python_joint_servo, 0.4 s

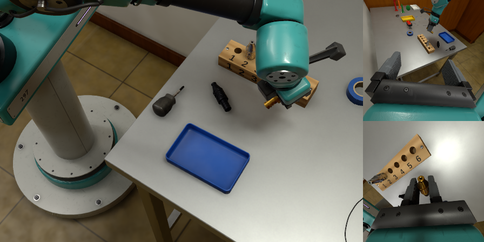R joints -19 55 70 -4 53 146, 749 -9 93, 5 31 -95, 82 -56 -13, 23. L joints 27 -6 130 81 49 43, 413 313 272, 76 -58 -29, -63 -77 -11, 94. Camera 824 -546 883, -26 43 -87, 90 43 -5
right.servo_j([-0.336, 0.953, 1.217, -0.066, 0.934, 2.550])
right.gripper.move(0.023)
left.servo_j([0.469, -0.100, 2.263, 1.410, 0.852, 0.758])
left.gripper.move(0.094)

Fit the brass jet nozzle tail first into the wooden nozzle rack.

right.servo_j([-0.298, 0.892, 1.327, 0.443, 0.701, 1.987])
right.gripper.move(0.000)
left.servo_j([0.468, -0.100, 2.263, 1.411, 0.851, 0.758])
